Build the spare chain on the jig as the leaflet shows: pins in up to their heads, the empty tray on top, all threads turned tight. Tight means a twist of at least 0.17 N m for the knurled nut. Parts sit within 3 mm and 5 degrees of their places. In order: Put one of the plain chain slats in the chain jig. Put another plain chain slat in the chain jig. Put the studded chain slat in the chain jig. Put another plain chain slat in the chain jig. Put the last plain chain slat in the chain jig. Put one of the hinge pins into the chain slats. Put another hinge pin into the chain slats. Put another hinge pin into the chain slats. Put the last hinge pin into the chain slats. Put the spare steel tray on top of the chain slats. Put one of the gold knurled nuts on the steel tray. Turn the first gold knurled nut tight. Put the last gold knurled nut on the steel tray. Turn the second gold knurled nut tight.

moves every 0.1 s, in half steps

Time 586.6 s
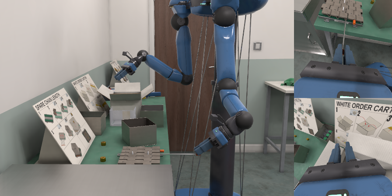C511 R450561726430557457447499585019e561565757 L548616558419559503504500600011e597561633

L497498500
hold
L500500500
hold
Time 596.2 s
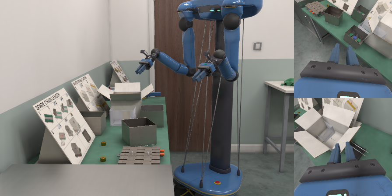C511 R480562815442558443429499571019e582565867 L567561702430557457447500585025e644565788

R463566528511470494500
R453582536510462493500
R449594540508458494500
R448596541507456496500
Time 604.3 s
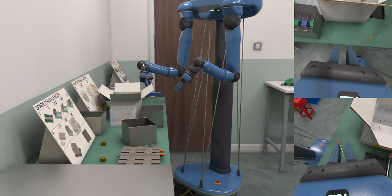C511 R503592815528568432411491455019e565565863 L543584749436576506512503599025e645565783

R472452501518540492500 L445546602507546501500
R470458500520546491500 L445544602509546505500
R466458498513554498500 L445544602510546507500
R465456500506562505500 L447542601510544510500
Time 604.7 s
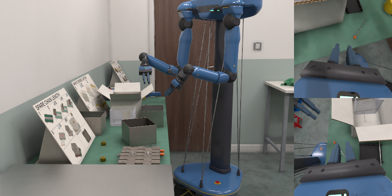C511 R496581814509576436401500486019e565565863 L530595772442575532546498589025e638565779

R465456500497566509500 L448540599510542515500
R463456501492566509500 L449542598512540517500
R463454501483564509500 L456540582510534515500
R463452501479562511500 L465536563509526514500
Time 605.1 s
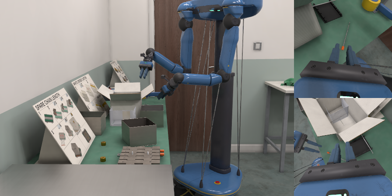C511 R487570815468572438409495541019e574565865 L518606796449565557573498568025e627564777

R466456501476554511500 L477528539506516511500
R473462499476544511500 L488518519503508506500
R483474501482530508500 L495508506
R492484500487518505500
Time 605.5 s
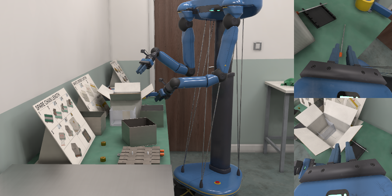C511 R481562815444560443428499570019e582565867 L515611802451561563579500562025e622564777

R496492502
R499498501499502501500
R500500500
hold
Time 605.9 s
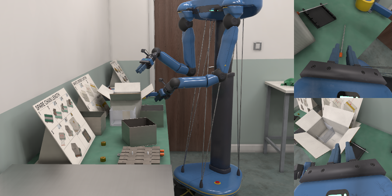C511 R480561815441557444431500573019e583565867 L515611802451561562579500562025e622564777

hold
L501506501
L501514501501502501500
L501526501
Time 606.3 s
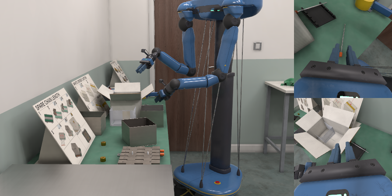C511 R480561815441557444431500572019e583565867 L515613802451560563579500561025e622564777

L500536500
L499536501
L501532501500502500500
L501522501
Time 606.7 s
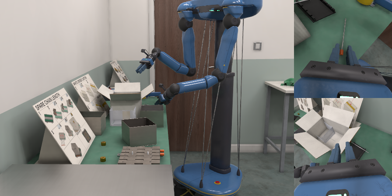C511 R480561815441557444431500572019e583565867 L515620802452560564580500560025e620563776

L500512500
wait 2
L500500500500500500475
L500500500
hold
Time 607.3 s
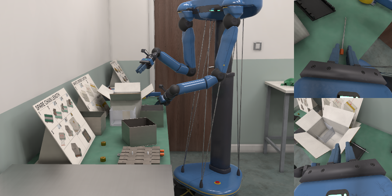C511 R480561815441557444431500572019e583565867 L515622802452560564580500560025e619563776

hold
hold
hold
hold
hold
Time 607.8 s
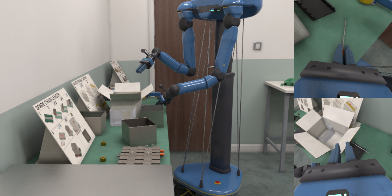C511 R480561815441557444431500572019e583565867 L515622802452560564580500560011e619563776

L500492500
L500480500
L501464501
L501448501
